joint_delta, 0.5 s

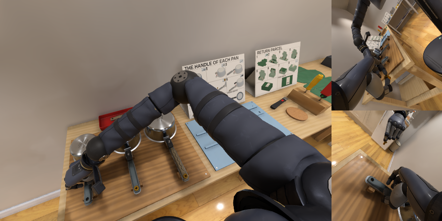R joints 87 0 -116 94 69 -27 17, 392 179 836, 7 3 -100, 2 100 3, 4, tips 17 33 106, 18 61 108, 6 43 74, -10 41 66, -21 39 60. L joints -49 57 35 110 123 -71 -110, 299 367 857, 30 -30 -91, 1 95 -31, 5, tips 18 -32 107, 18 -60 108, 7 -45 63, -10 -42 56, -22 -42 50. Torso joints 689. Base. Head -23 46. Camera 124 -31 1402, 64 -27 -72, -39 -92 0

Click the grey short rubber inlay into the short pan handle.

R476517521482570515414496t501504501i501491500m500500500r500500500l500500500 L499500503501501499501495t500488493i502512493m500500500r500500500l500500500 T499 E500500
